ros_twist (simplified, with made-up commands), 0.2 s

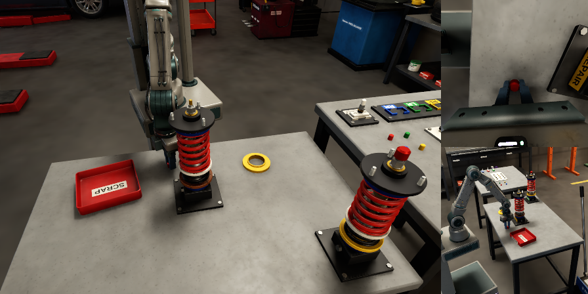R 447 -106 14, -1 0 -100, 100 8 -1, 20. Base. Camera 1134 -256 618, -71 34 -62, 43 90 0

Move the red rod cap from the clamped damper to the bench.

twist: {linear: {x: -0.003, y: 0.000, z: 0.003}, angular: {x: 0.00, y: 0.00, z: 0.00}}
gripper: {position: 0.038}
cmd_vel: {linear: {x: 0.000, y: 0.000}, angular: {z: 0.00}}
